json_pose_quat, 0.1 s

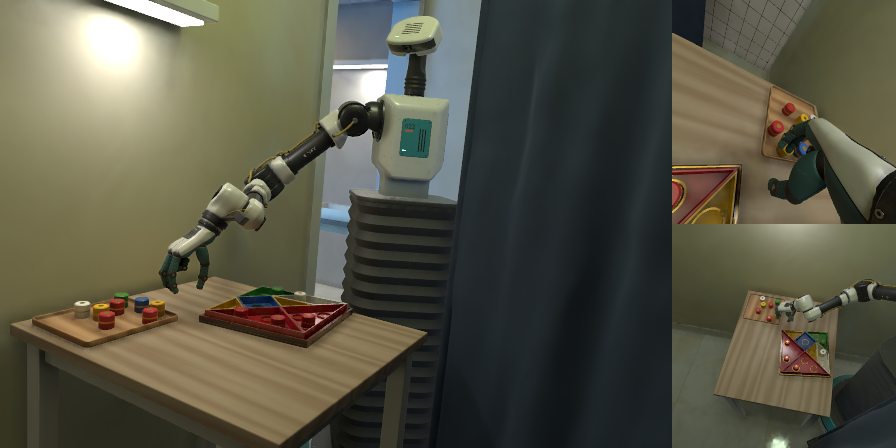R 382 -576 878, 0 1 -100, 57 -82 -1, 46, tips 15 16 124, 24 77 126, 6 78 125, -10 41 66, -22 39 59. Base. Camera 1532 -344 1206, -99 9 -14, 8 99 9
{"arm": {"position": [0.382, -0.576, 0.878], "rotation": [0.005, -0.954, -0.299, 0.001], "gripper": 0.046, "thumb": [0.015, 0.016, 0.124], "index": [0.024, 0.077, 0.126], "middle": [0.006, 0.078, 0.125], "ring": [-0.010, 0.041, 0.066], "little": [-0.022, 0.039, 0.059]}, "base": [0.000, 0.000, 0.000]}

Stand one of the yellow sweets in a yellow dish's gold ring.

{"arm": {"position": [0.393, -0.621, 0.869], "rotation": [0.001, -0.954, -0.301, -0.001], "index": [0.024, 0.078, 0.126], "little": [-0.021, 0.039, 0.059]}}
